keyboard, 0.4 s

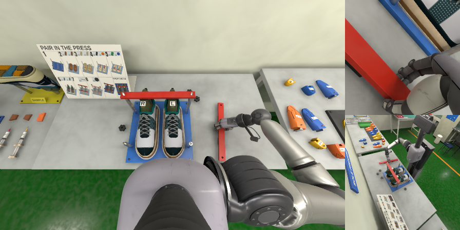R 270 620 190, 0 100 0, -99 0 15, 27, tips 13 18 104, 20 57 105, 6 57 105, -8 34 53. Base. Head 0 66. Camera 1442, 0 91 41, 100 0 0

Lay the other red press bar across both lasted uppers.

> r23 x15 thumb 0 2 -1 index 0 -1 0 middle 0 -1 0 ring 0 0 -2
